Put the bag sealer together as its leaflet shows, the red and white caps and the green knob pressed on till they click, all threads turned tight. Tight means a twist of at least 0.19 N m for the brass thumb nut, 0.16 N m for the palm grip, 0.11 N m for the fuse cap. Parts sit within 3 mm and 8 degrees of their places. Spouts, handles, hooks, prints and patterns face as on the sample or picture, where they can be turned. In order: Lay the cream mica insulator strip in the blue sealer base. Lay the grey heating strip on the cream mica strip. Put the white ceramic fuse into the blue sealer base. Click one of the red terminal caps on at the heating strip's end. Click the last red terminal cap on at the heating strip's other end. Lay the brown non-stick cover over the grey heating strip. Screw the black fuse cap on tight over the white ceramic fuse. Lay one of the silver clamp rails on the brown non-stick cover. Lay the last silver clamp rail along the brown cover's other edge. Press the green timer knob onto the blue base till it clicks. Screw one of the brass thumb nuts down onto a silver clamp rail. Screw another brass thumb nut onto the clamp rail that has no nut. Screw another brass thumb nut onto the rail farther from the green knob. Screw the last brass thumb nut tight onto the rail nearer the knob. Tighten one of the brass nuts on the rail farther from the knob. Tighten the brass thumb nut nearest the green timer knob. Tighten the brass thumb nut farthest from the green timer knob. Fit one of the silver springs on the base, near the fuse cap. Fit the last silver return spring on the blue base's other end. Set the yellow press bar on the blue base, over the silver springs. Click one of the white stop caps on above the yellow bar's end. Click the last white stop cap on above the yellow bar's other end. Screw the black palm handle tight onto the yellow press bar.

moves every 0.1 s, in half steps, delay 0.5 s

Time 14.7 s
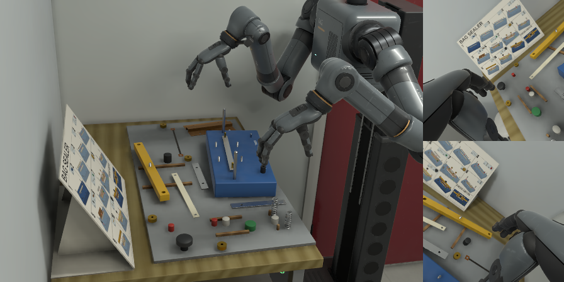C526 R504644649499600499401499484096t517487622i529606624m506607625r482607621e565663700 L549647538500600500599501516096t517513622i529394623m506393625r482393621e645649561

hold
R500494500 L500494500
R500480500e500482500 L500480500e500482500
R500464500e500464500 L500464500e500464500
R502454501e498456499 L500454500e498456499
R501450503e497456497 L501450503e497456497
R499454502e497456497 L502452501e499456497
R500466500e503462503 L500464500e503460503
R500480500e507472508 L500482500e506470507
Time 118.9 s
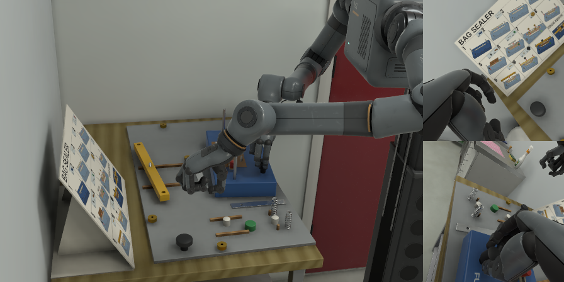C526 R545686601500600499450499413017t517529623i525564625m506562624r486543556e604643698 L499659510500600500600500503014t517475607i526433609m506457575r487460566e610596488

R499504502502606501500e458506443
R499502502502606501500e477502415
R499502502503590499500e494498412 L500500500500502500500
R500502500503560499500e486496443
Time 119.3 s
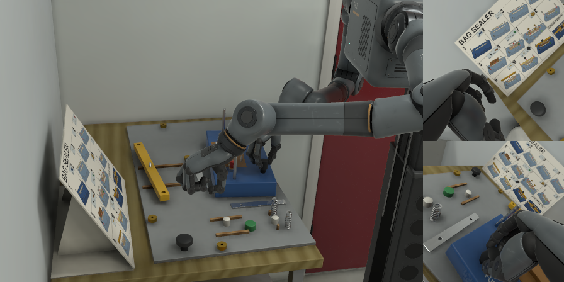C526 R545686601501600499406500466017t517529623i525564625m506563624r486543556e622650683 L499659510500600500600500503014t517475607i526433609m506457575r487460566e610596488

R499502502500532500500
R501502503500512500500e490500493 L498498504
hold
hold
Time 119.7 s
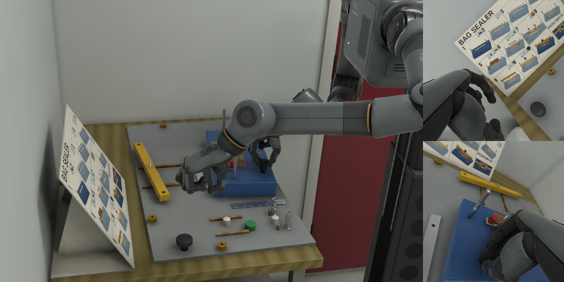C526 R545686601500600498409500542017t517529623i525563625m506562624r486543556e618651668 L499659510500600500600500503014t517475607i526433609m506457575r487460566e610596488

hold
R499500502t501508498i500496499m500497499
R499498502500498500500t500499500i500499500m500499500
R499498502500496500500i500501500m500501500
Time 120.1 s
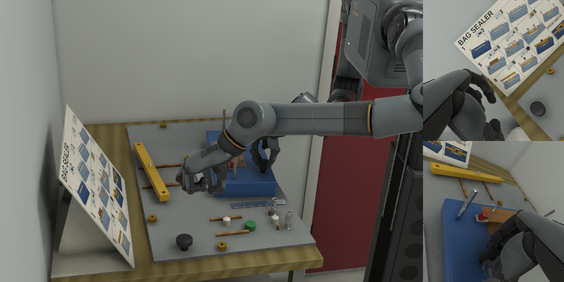C526 R545686601499600499420500561017t517529623i525563625m506562624r486543556e616650660 L499659510500600500600500502014t517475607i526433609m506457575r487460566e610595488

R500498500500486500500t500499500i500502500m500502500
R502498501500450500500t500499500i500503500m500503500
R501500503500412500500t500498500i500503500m500503500
R501500503498394499500t500497500i500503500m500503500e469490622
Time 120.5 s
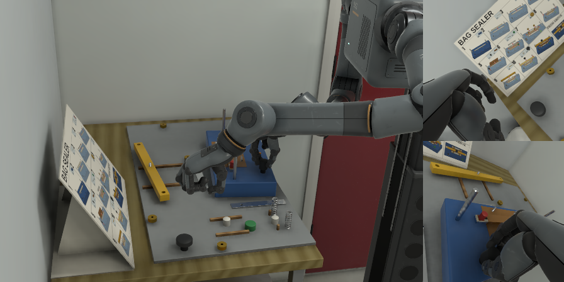C526 R545686601499600499420500560018t517528623i525564625m506562624r486543556e615650660 L499659510500600500600500502014t517475607i526433609m506457575r487460566e609595488

R501500503498392499500t500499500i500503500m500503500r500500501
R500498500498392499500r500499505e443464615
R501498498498390499500i500501500m500502500
R501498498498390499500r500499505
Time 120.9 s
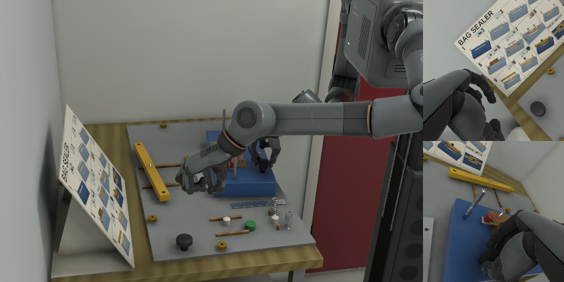C526 R545686601500600500407500537023t517526624i525566625m506565624r486543556e615651666 L499659510500600500600500502014t517475607i526433609m506457575r487460566e609595488

R500498500498392499500r500499505e393420577
R499498502498394499500r500499505
R497498501498396499500r500499504
R497498501498398499500
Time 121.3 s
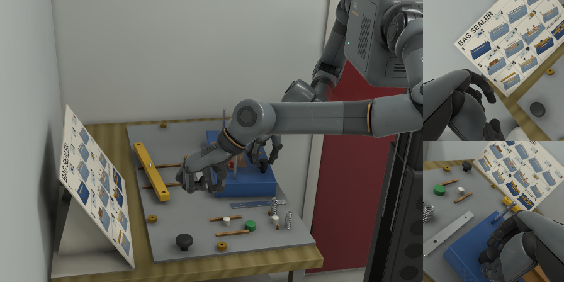C526 R545686601500600500415500448027t517525624i526569625m506568624r487542560e602643697 L499658510500600500600500502014t517475607i526433609m506457575r487460566e609595488

R497498501499400497500
R496500500501400498500e409428450
R498498499501398498500
R501496498499394497500
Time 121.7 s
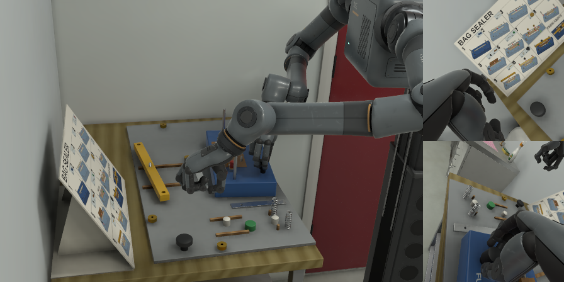C526 R546686601499600500470500405028t517525624i526569625m506569624r487540565e584630708 L499658510500600500600500502014t517475607i526433609m506457575r487460566e610595488

R502496496499392497500
R502498496501392498500
R499498497501390498500
R499498497503390499500
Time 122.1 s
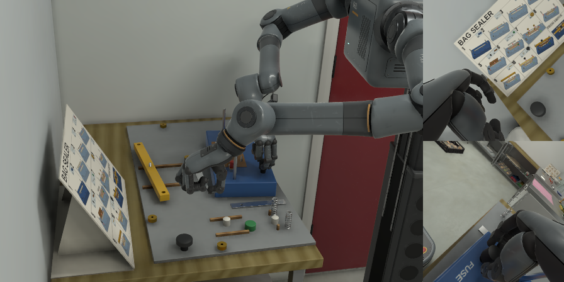C526 R545686602499600500552501415028t517525624i526569625m506569624r487540566e557609700 L498659510500600500600500502014t517475607i526433609m506457575r487460566e610595488

R501498498502390501500e482482404
R501498498502390501500
R501498498502390501500
R501498498502418501500
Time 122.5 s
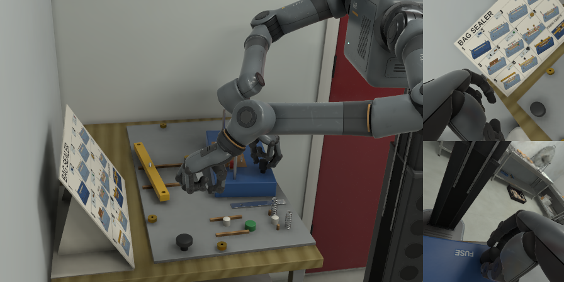C526 R545686602499600499595501470028t517525624i526569625m506569624r487540566e551608686 L498659510500600500600500502014t517475607i526433609m506457575r487460566e609595488

R501498498502464501500
hold
R499500502
Ri500498500
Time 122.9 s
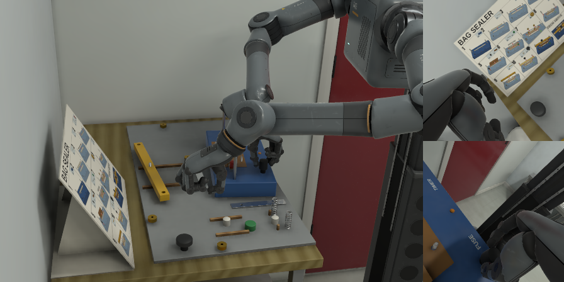C526 R545686601500600499587501550028t517525624i526569625m506569624r487540566e547605666 L499659510500600500600500502014t517475607i526433609m506457575r487460566e609596488

Rt500505500i499494500m500495500
R500500500500502500500
R500500500500504500500m500495500
R499502502500506500500t500502499i500498499m500500499
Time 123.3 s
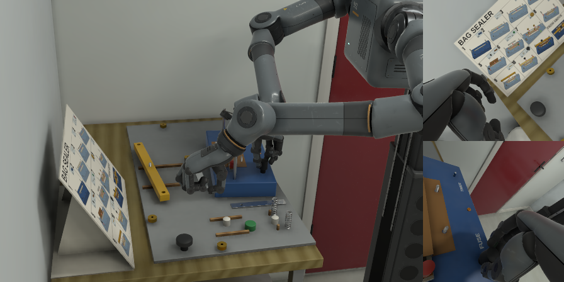C526 R545686601500600499570501571028t517525624i526569625m506569624r487540566e547603660 L499659510500600500600500502014t517475607i526433609m506457575r487460566e609595488

R501502503500534500500t500507498i500496499m500499499r500500499e498498514
R502500501500574500500t501512497i500494498m500497498r500500497
R502500501500600500500t502514496i500494498m500495498
R502500501498608499500r500500497
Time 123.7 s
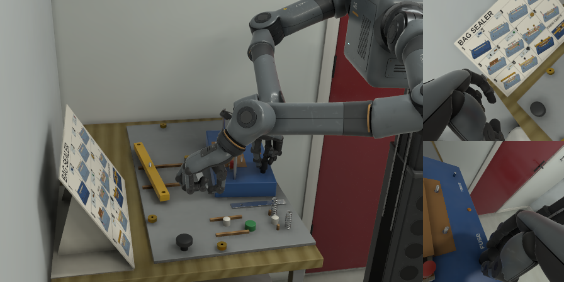C526 R545686601500600500571501570021t517528624i525565625m506565625r487540566e547603660 L499659510500600500600500502014t517475607i526433609m506457575r487460566e609595488

R502500501498608499500i500494498m500495498r500500497e514514590
R502500501500608500500t502513496i499492498m500493498
R502500501500608500500r500500497
R502500501500608500500r500500497e533504596
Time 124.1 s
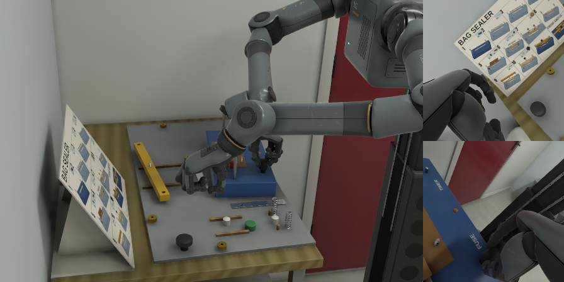C526 R545686601499600500592501538018t516529623i525563625m506565624r487540565e546604664 L499659510500600500600500502014t517475607i526433609m506457575r487460566e609595488

R500500500500604500500
R499502502499600502500
R500502500499598502500r500501498
R500500500498596499500e573552553
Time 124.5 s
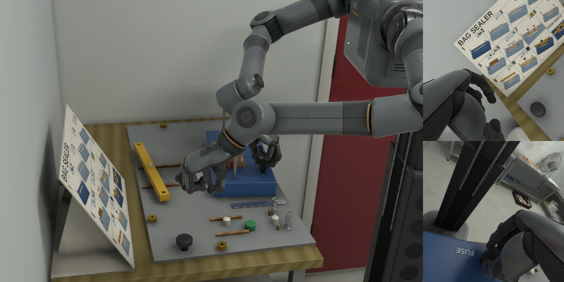C526 R545686602499600500586501448017t517530623i525563624m506564624r487540561e552608689 L499659510500600500600500502014t517475607i526433609m506457575r487460566e609595488

R500500500499596502500
R500500500499600502500r500502499 L499500502
R500500500499606502500
R498500499502610501500
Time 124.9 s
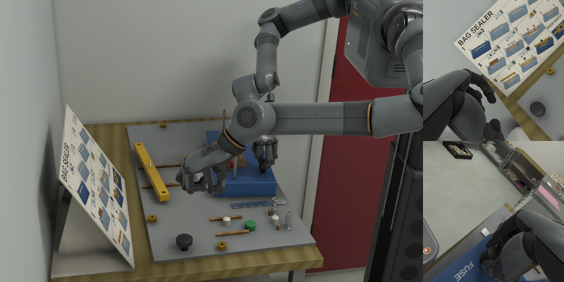C526 R545686601500600501525501403017t517530623i525563625m506564624r487540558e561610705 L499659510500600500600500502014t517475607i526433609m506457575r487460566e610595488

R498500499502610501500
R498500499504610502500 L501500498
R497500501504610502500
R497500501502610501500e560542387
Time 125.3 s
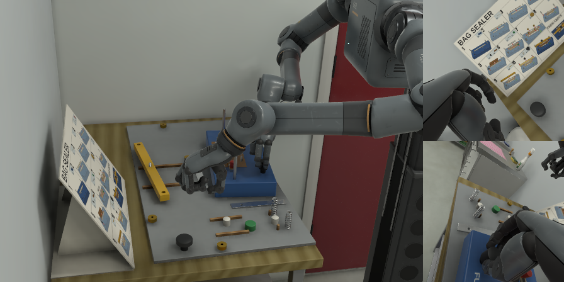C526 R545686601501600499461499408017t517530623i525563625m506564624r487542557e577624710 L498659510500600500600500502014t517475607i526433609m506457575r487460566e609595488

R497500501502610501500
R499500502502608501500
R499500502502598501500e518504387
R501500503503562499500
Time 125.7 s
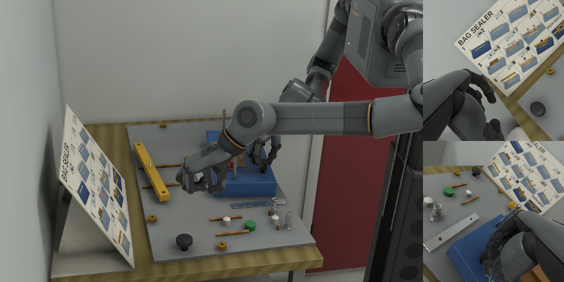C526 R545686601501600499406500466017t517530623i525563625m506564624r486543556e601644696 L499659510500600500600500502014t517475607i526433609m506457575r487460566e609595488

R501498503503524499500
R501500503
hold
hold
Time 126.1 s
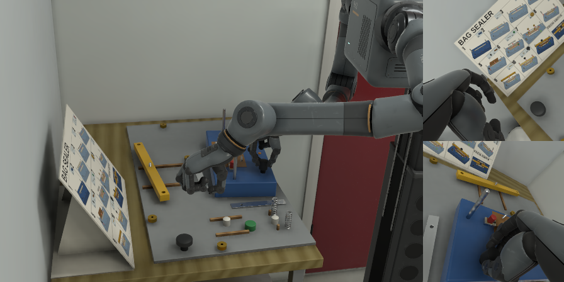C526 R545686601499600498411500546017t517529623i525562624m506563624r486543556e613651670 L499659510500600500600500502014t517475607i526433609m506457575r487460566e610595488

hold
R500500500500500500500
hold
hold
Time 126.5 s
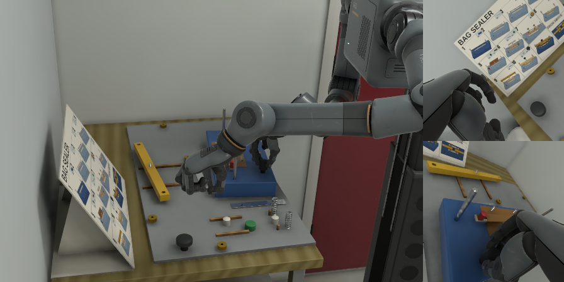C526 R545686601500600500422500563017t517529623i525562624m506563624r486543556e613650660 L499659510500600500600500502014t517475607i526433609m506457575r487460566e610595488

hold
R500500500500500500500
hold
hold
hold
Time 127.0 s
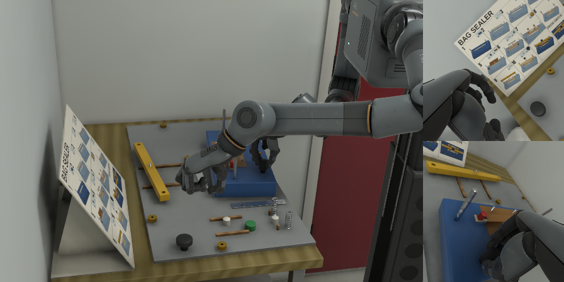C526 R545686601499600500422500563017t517529623i525562624m506563624r486543556e613650660 L499659510500600500600500502014t517475607i526433609m506457575r487460566e610595488

R501500503500496500500t501513497i500494498m500495498
R501498503498484499500t501506499i500497499m500498499
R501500503498448499500t500499500i500501500m500501500
R501500503500410500500m500501500
R501500503500394500500t500498500i500502500m500502500e466488623
R501500503500390500500t499498500i500502500m500502500
R499500502498390499500i500502500m500503500
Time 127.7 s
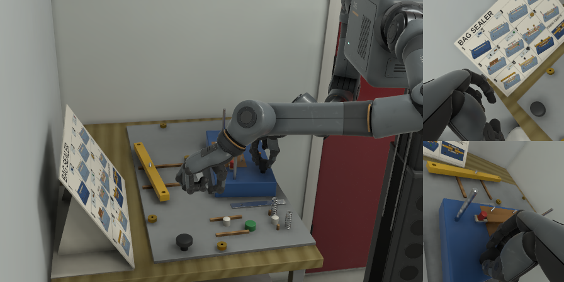C526 R545686601499600500422500562017t517529623i525562624m506563624r486543556e613650660 L499659510500600500600500502014t517475607i526433609m506457575r487460566e610595488

R500500500498392499500m500502500e432448607
R502498501498392499500
R502498501498390499500i500502500m500501500r500499503
R500498500498390499500r500498506
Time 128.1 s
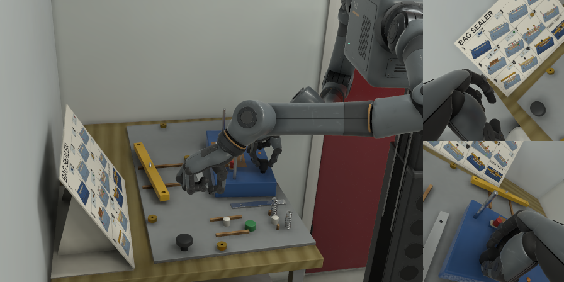C526 R545686601500600500400500510021t517527623i525565625m506565624r486543556e610650679 L499658510500600500600500502014t517475607i526433609m506457575r487460566e610595488

R497498501499392497500i500502500r500499505
R497498501499398497500t500499500r500499505
R497498501499404497500m500501501r500499504
R497498501501404498500r500499504
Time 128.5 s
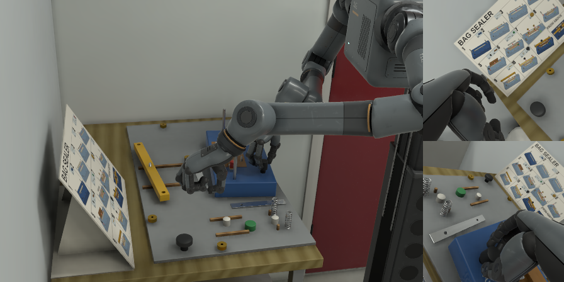C526 R545686601499600500433500426025t517526623i525567625m506567624r486543556e589634706 L499659510500600500600500502014t517475607i526433609m506457575r487460566e610595488

R498498499501402498500
R501496498499400497500
R501496498499394497500r500500501
R501498498501390498500
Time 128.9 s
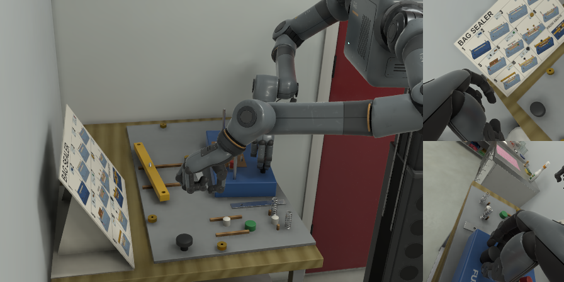C526 R545686602499600500497500400026t517526623i526569625m506568624r487541562e569617709 L499659510500600500600500502014t517475607i526433609m506457575r487460566e610595488

R500498496501390498500
R500498496503390499500
R501498498503390499500
R501498498502390501500e490484410
